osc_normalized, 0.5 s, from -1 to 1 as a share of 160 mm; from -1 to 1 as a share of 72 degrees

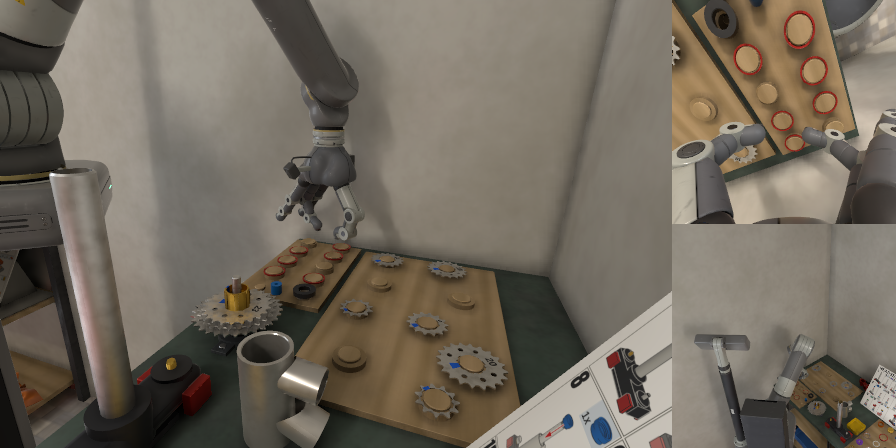R 554 -52 75, 2 1 -100, -29 96 0, 45, tips 0 -35 158, 30 123 158, 0 33 160, -30 122 160. Camera 259 -678 320, 43 85 -31, 90 -44 4

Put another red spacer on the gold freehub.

[0.251, 0.191, -0.077, 0.000, 0.000, 0.281, 0.42, 0.000, 0.000, 0.000, 0.000, 0.000, 0.000, 0.000, 0.000, 0.000, 0.000, 0.000, 0.000]
